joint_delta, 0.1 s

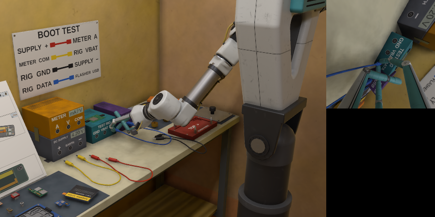R joints 61 40 -120 83 -20 -48 128, 702 -220 33, 84 -2 -54, 54 -2 84, 37, tips 0 53 154, 10 -4 196, -10 -3 197. Torso joints 495. Base. Camera -296 766 646, 57 -74 -36, -79 -62 1

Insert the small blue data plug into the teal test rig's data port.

R496504501506494494501502t500499499i479500493m522499493 B500500500
